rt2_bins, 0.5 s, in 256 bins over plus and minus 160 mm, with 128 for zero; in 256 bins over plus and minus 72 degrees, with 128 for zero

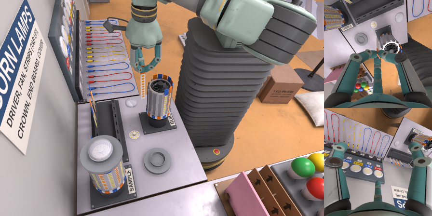R 521 -22 1239, 0 0 -100, 0 100 0, 142, tips 0 -82 147, 71 41 147, -71 41 147. L 441 355 1102, 2 -3 -100, 36 -93 4, 0, tips 0 8 146, 6 -5 144, -6 -5 144. Base. Camera 450 822 1449, -11 -66 -75, -99 9 7

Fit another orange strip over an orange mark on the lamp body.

0 128 128 128 128 128 128 0 128 128 128 128 128 128 128 128 128 94 122 146 128 128 101 255 128 128 128 129 128 128 127 128 129 128 128 128
